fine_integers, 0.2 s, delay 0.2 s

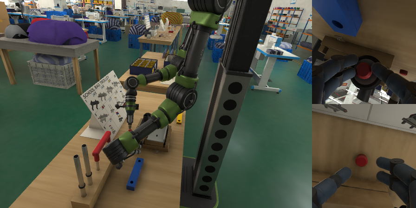R 400 124 61, 3 -2 -100, 29 -96 3, 35, tips 0 -27 145, 12 26 147, -12 25 147. L 316 316 59, -38 -74 -56, 92 -25 -30, 20, tips 0 20 145, 12 -17 145, -12 -19 147. Base. Camera 137 957 685, 12 -87 -49, -98 -18 7
39973,12444,6061,30794,4537,471,3530,0,-2672,14538,1152,2603,14693,-1151,2533,14696,31557,31635,5908,18707,16756,-12511,2046,0,1955,14548,1151,-1673,14549,-1152,-1929,14676,0,0,0

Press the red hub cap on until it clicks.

39971,12443,6058,30792,4536,467,3519,0,-2658,14485,1152,2531,14659,-1151,2510,14666,31557,31645,5910,18708,16756,-12510,3291,0,2570,14551,1151,-2356,14649,-1151,-2433,14678,-2,-3,0
